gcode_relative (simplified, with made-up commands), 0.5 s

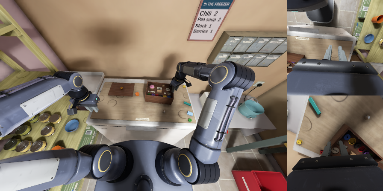R 563 -232 134, 1 0 -100, -60 80 0, 26. L 293 289 263, 0 0 -100, 1 100 0, 20. Base. Head 2 53. Camera 47 3 737, 60 2 -80, 4 -100 0

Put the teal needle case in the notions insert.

T1 G91 G1 X-37.6 Y-89.0 Z-50.9 A0.0 B0.3 C16.8 S26.3
T2 G91 G1 X0.1 Y-0.3 Z0.1
